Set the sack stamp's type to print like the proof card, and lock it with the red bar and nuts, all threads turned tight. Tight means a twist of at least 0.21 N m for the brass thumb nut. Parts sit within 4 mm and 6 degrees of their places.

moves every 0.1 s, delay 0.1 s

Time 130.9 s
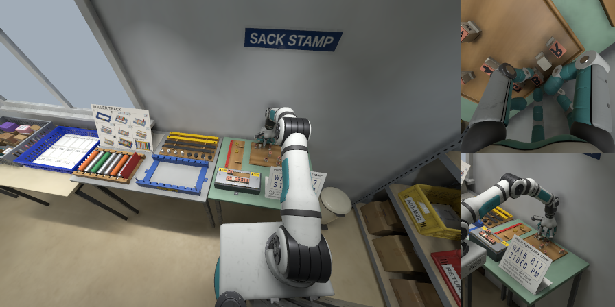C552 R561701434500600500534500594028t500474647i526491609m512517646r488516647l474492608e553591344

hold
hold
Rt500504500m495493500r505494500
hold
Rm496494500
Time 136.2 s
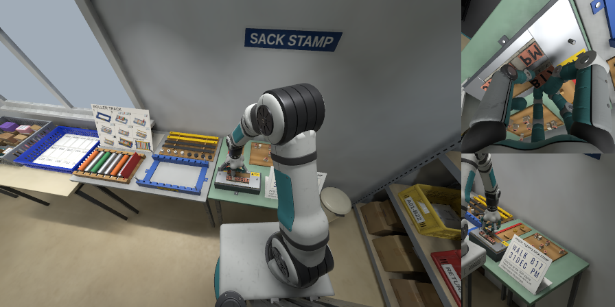C552 R506688367500600501517499598017t500477646i526491609m506511646r492511646l474492608e528545308

Rt500486502m505507500r495507500
Rt500497500
Rt500502500m501500501r500500501
Rt500507500m500498501
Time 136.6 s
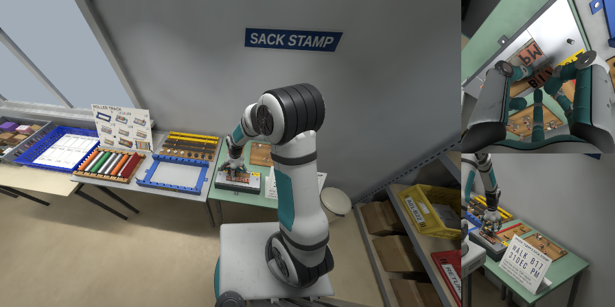C552 R505688367500600501518499598034t500469647i526491609m511518646r487518646l474492608e528545308

Rt500510499m499498500r501498500
Rt500504500
Rt500499500m500499500
Rt500494500
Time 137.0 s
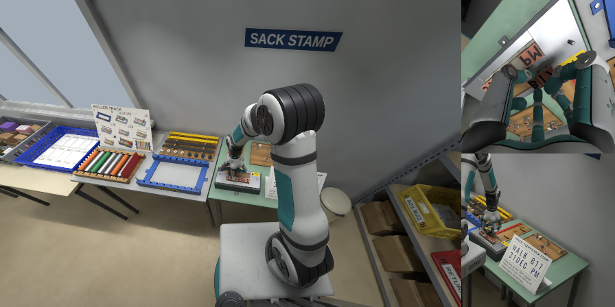C552 R505688367500600500518500598026t500477647i526491609m511516647r488517647l474492608e528545308

Rt500496500
Rt500499500
Rm501500500
hold
R501497499
R501495499
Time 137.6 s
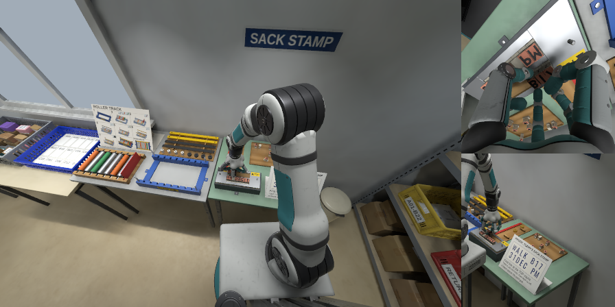C552 R506688367500600500518500598029t500473647i526491609m512516647r488517647l474492608e528545308

R501491499
R501488499
R506488505
R514490516
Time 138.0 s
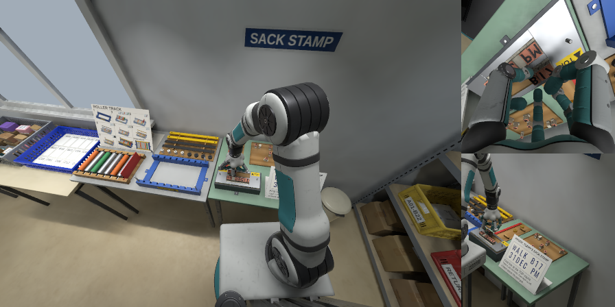C552 R506685367500600501518499598029t500473647i526491609m512516647r488517647l474492608e529543306

R523491530
R532493542
R537496549499501501500
R539500552498502502500
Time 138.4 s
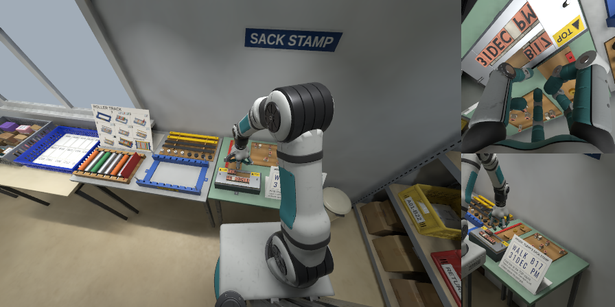C552 R514681379500600500518500598029t500473647i526491609m512516647r488517647l474492608e533545311

R540506552498503503500
R539511551498503503500
R539515550498503503500
R538518549499503503500
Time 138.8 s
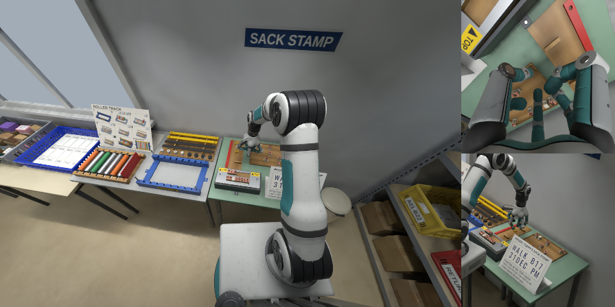C552 R531684402495600496521505598029t500473647i526491609m512516647r488517647l474492608e540557325

R537521547499503503500
R534521544498503503500
R530520540499502502500
R525517533500501501500
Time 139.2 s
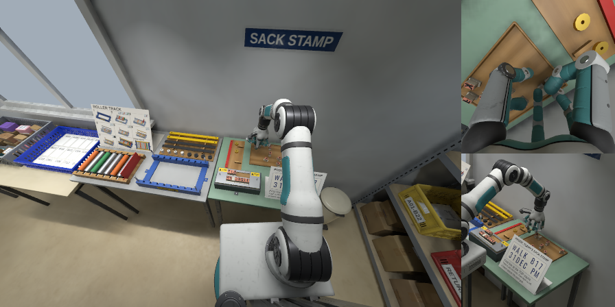C552 R546692422490599493525510596029t500473646i526491609m512516647r488517647l474492608e549578339

R518511522500501501500
R508504510
R502500502
hold
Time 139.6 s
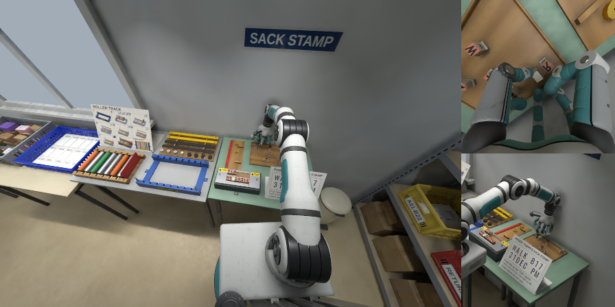C552 R553698432489599491526511596029t500473646i526491609m512516647r488517647l474492608e553594345

hold
R500506500502500496500
R499512500502500493500
R498513499502500493500
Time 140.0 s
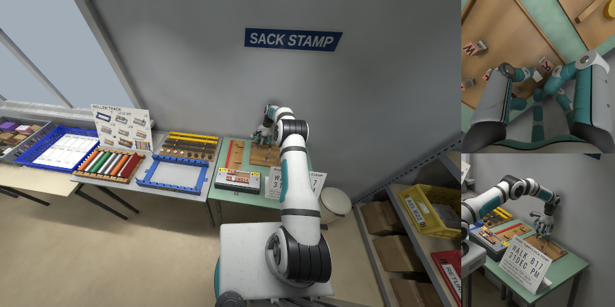C552 R553699433491599493527509596029t500473646i526491609m512516647r488517647l474492608e552593345

R499510499502500495500
hold
hold
hold
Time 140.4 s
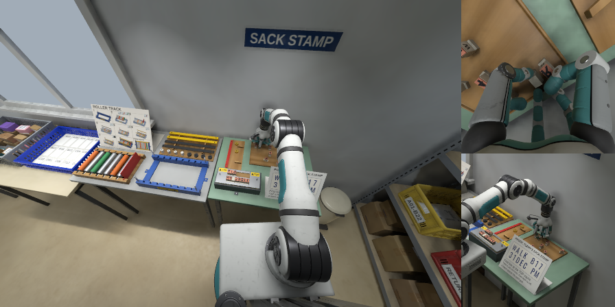C552 R553704433498600495527505596029t500473646i526491609m512516647r488517647l474492608e550594345

hold
R501500498
hold
hold
R501499499
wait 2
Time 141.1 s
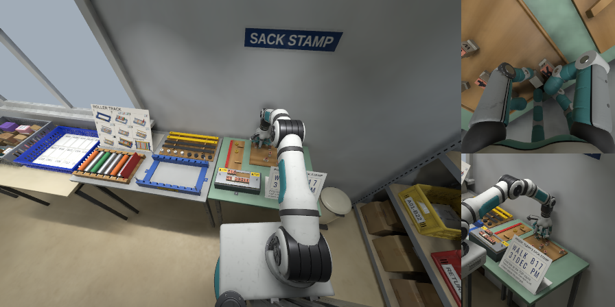C552 R553704433498600495527505596029t500473646i526491609m512516647r488517647l474492608e550594345

Rt500504500m495494500r505493500
hold
hold
Rt500502500m497496499
Rt500504500m497495498r504496499
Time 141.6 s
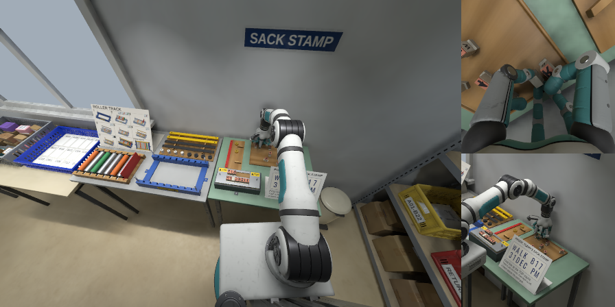C552 R553704433498600495527505596019t500476647i526491609m508512648r491511647l474492608e550594345

Rt500505499m496494497r505495498
Rt500507498m496493495r506494497
Rt500508496m495493494r506493495
Rt500509495r505493494
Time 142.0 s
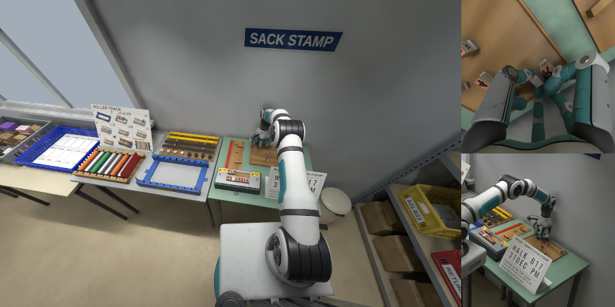C552 R553704433498600495527505596016t500476648i526491609m508510647r493510648l474492608e550594345

Rt500510494r503493495
hold
hold
R498486491
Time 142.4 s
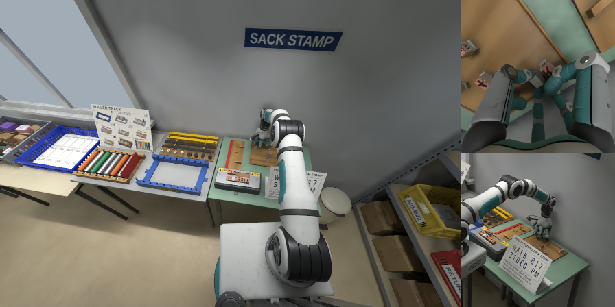C552 R553704433498600495527505596016t500477647i526491609m507510646r493510647l474492608e550594345

R495474482
R489469468
R485473456499499500500
R481476448498498500500
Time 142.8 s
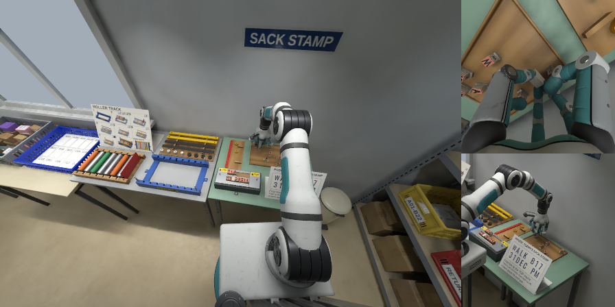C552 R551696425498600495527505596016t500477646i526491609m507510646r493510647l474492608e549581340

R477479444496498500500
R472483443495497501500
R467486444495496501500
R463488446495496501500
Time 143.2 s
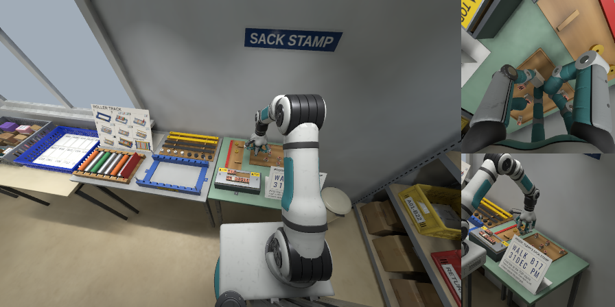C552 R539686399498600491523509597016t500477646i526491609m507510646r493510647l474492608e544560328

R460489448495497501500
R459491451495497501500
R458493453495497502500
R464494460496497502500
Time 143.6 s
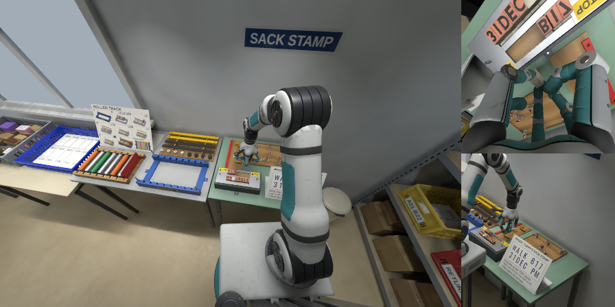C552 R522682378498599485518515597016t500477646i526491609m507510646r493510647l474492608e537549317

R472495470497498501500
R484497483
R494499494
hold
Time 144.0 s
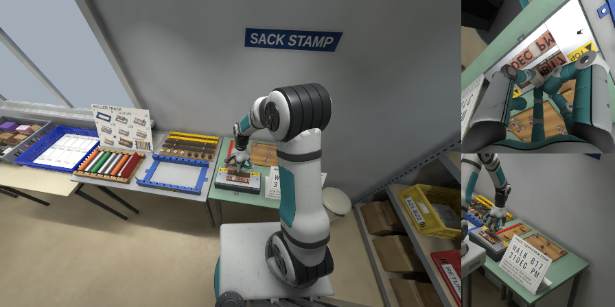C552 R512681367498598482516518597016t500477646i526491609m507510646r493510647l474492608e532545311

hold
R500505499500502499500
R499511499500504497500
R498513499500503497500
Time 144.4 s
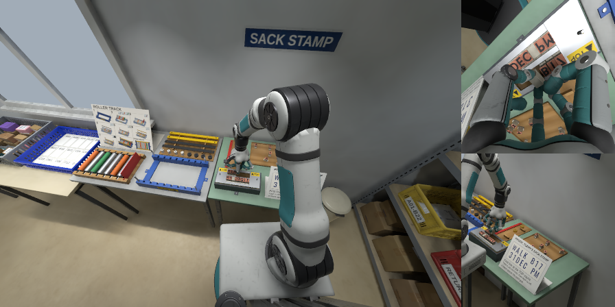C552 R511683367498598481518519597016t500477646i526491609m507510646r493510647l474492608e532546311

R499511500
R500507500
R501504499
R501502500501500500500
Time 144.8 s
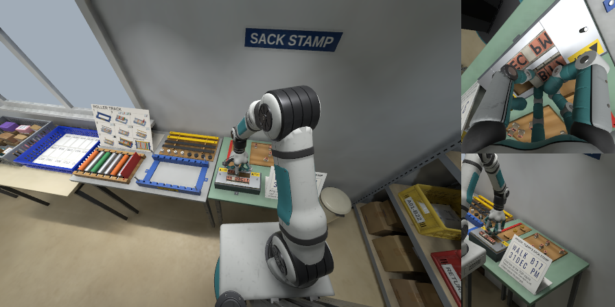C552 R511687367500598481520518596016t500477646i526491609m507510646r493510647l474492608e530549314

R501501500502500500500
R500501499504500499500
R499502498507500499500
R498502497509500499500
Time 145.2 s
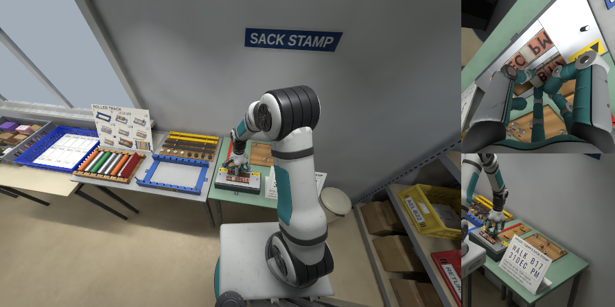C552 R511688367501599485520514597016t500477647i526491609m507510646r493510647l474492608e530548314

R499501497509500499500
R499500497
R500500498502500500500
hold
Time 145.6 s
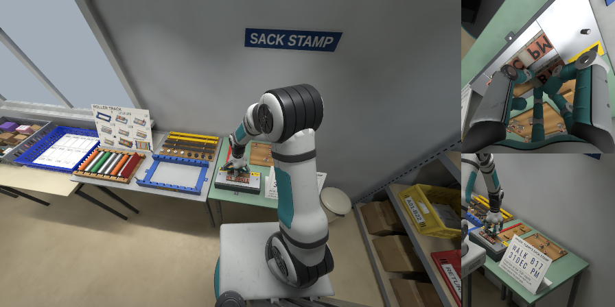C552 R510689367502600495520504598016t500477646i526491609m506510646r492511647l474492608e529546311

hold
Rt500495500m505507500r495506500
Rt500492500r495507500
Rt500490501m505507500r495507500
R501499499t500490502m504505500
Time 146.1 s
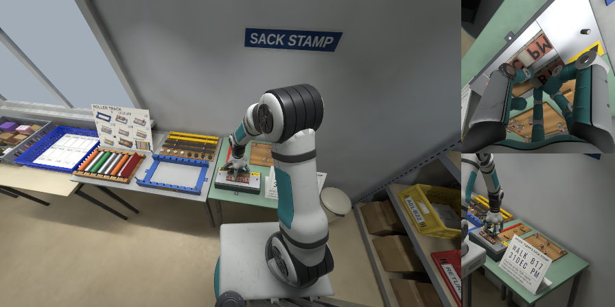C552 R510689367502600495520504598024t500474646i526491609m509514645r490514646l474492608e529546310

Rt500492503m501502500r500500501
Rt500496503m500500501
Rt500500503m499499500r502498500
Rt500503503
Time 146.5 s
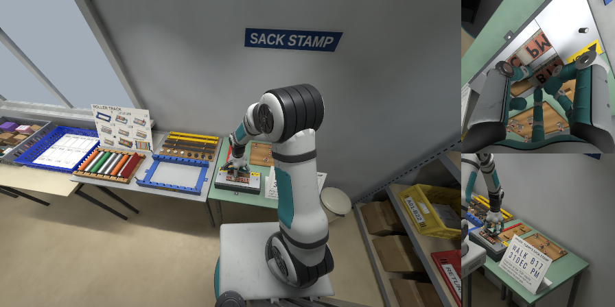C552 R510689367502600495520504598032t500470647i526491609m512518646r488517647l474492608e529546310

Rt500506501
Rt500507499
Rt500503497
Rt500498497
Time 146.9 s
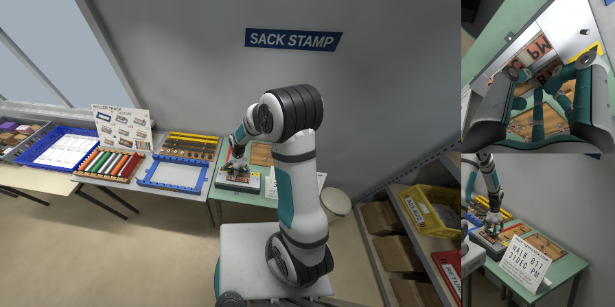C552 R510689367502600495520504598027t500476649i526491609m511517646r489516647l474492608e529546310

Rt500495496
Rt500496499
Rt500497501
Rt500498503
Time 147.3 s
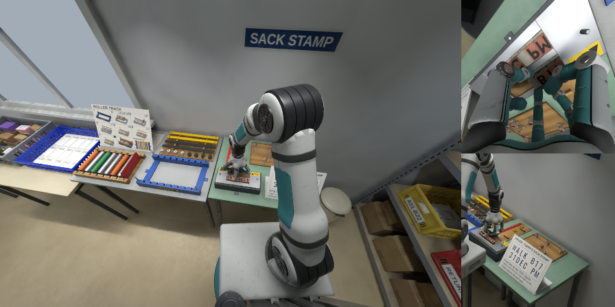C552 R510689367502600495520504598028t500474644i526491609m511517646r489516647l474492608e529546310

R501498499t500499504
R501495498t500499504
R501492498t500500503
R501489499t500501500
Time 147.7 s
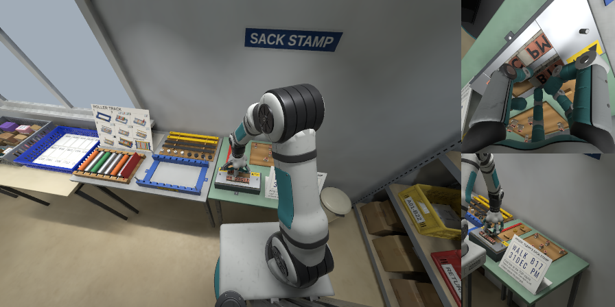C552 R510689367502600495520504598029t500473648i526491609m511517646r489516647l474492608e529545310

R506486501500504500500t500501498m500499501
R517483505501511500500t500500497r499500500
R528482508501521500500t500500498
R535483511501534500500
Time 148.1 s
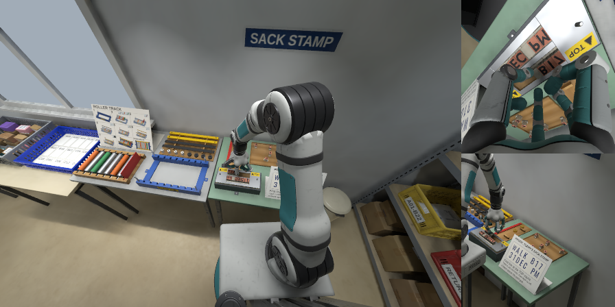C552 R513683368502600496528504596028t500474648i526491609m511517646r489516647l474492608e532543307

R538484513502544500500r500501500
R540486513501548500500m501500500
R541490512501549500500
R541497513501550501500
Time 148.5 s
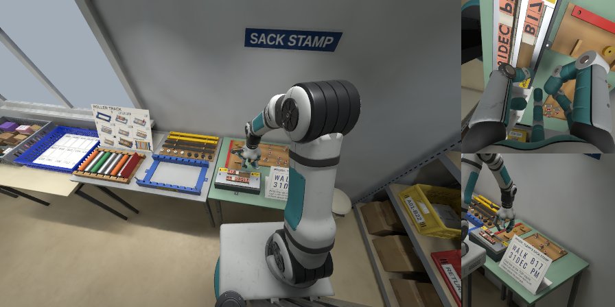C552 R528676373499600497577503564028t500474647i526491609m511516647r488516647l474492608e539541305

R541504513501550501500
R541509513500550501500
R540512512500550501500
R538515512500550502500
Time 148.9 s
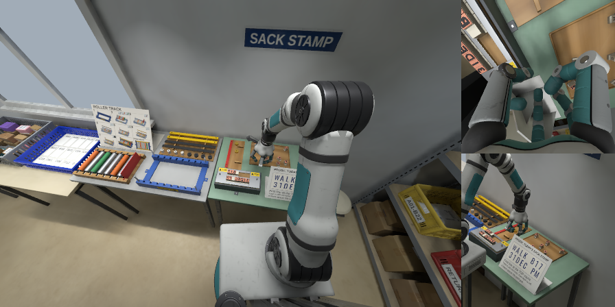C552 R543677378496600499600504504029t500474647i526491609m512516647r488517647l474492608e547542308

R537518511499550502500
R537520511499550502500
R536521511498549502500
R535522511498546503500
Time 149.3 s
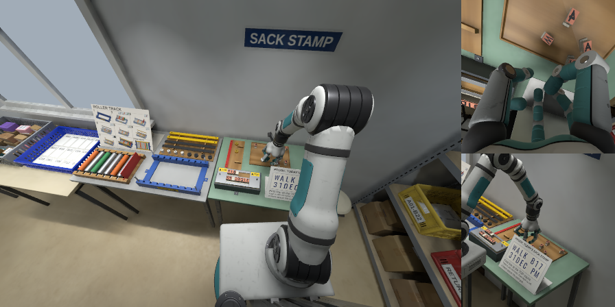C552 R561685385493600502569506428029t500474647i526491609m512516647r488517647l474492608e555548315

R533522510499539503500
R530520509499527501500
R522515507500516500500
R511507503
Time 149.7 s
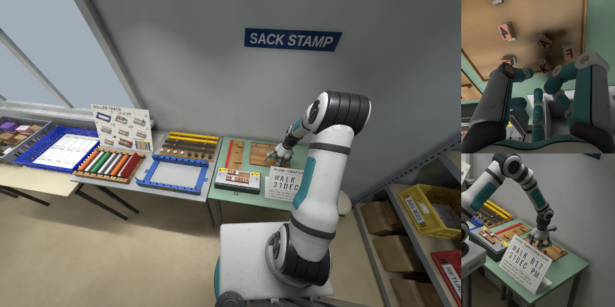C552 R575695389490599503519505402029t500474647i526491609m512516647r488517647l474492608e563556322

R502501499500501500500
hold
hold
hold
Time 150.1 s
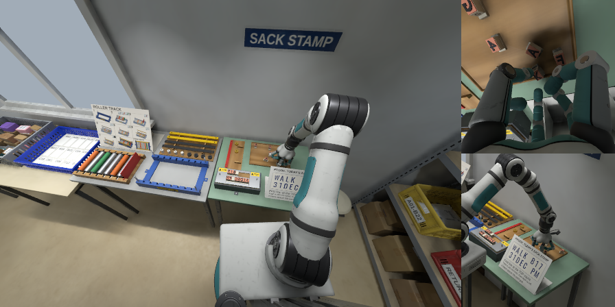C552 R578697390491599504513505401029t500474647i526491609m512516647r488517647l474492608e565558324

hold
R500499500
hold
R499499499
hold
R500499499
